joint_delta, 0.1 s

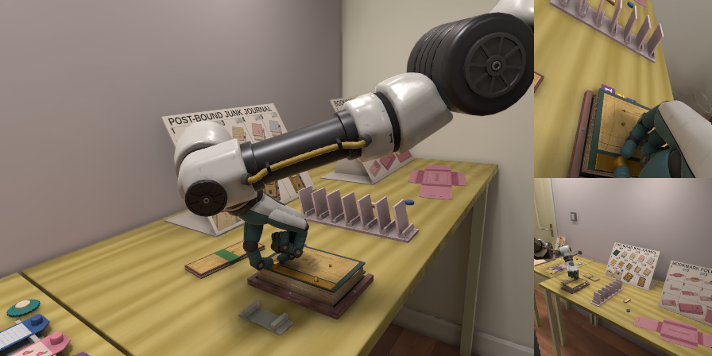R joints 52 3 24 -16 -107 151, 490 -333 814, 0 0 -100, -90 -44 0, 2, tips 17 34 107, 18 58 109, 6 45 63, -10 43 56, -22 42 51. Torso joints 393. Base. Camera 541 181 1092, -8 -97 -25, -99 10 -5

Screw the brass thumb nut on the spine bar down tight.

R493499513494497487504t500496500i500504500m500499500r500499500l501499501 B500500500
